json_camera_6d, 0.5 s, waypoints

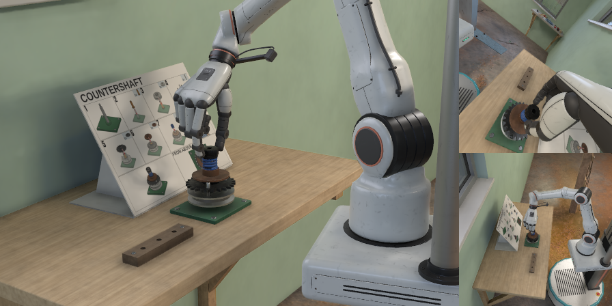R -45 -15 1720, 2 96 29, -61 24 -76, 27, tips 22 33 177, 22 101 178, 8 62 105, -14 57 94, -30 56 84. Base. Camera 652, -2 -95 -30
{"arm": {"position": [-0.045, -0.015, 1.720], "rotation": [0.794, 0.163, -0.586, -0.607, 0.243, -0.756], "gripper": 0.027, "thumb": [0.022, 0.033, 0.177], "index": [0.022, 0.101, 0.178], "middle": [0.008, 0.062, 0.105], "ring": [-0.014, 0.057, 0.094], "little": [-0.030, 0.056, 0.084]}, "base": [0.000, 0.000, 0.000]}

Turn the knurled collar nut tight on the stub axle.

{"arm": {"position": [-0.045, -0.012, 1.720], "rotation": [0.775, 0.172, -0.608, -0.632, 0.240, -0.737], "gripper": 0.003, "thumb": [0.024, 0.062, 0.169], "index": [0.025, 0.071, 0.170], "middle": [0.009, 0.061, 0.100], "ring": [-0.014, 0.057, 0.090], "little": [-0.029, 0.056, 0.080]}, "base": [0.000, 0.000, 0.000]}
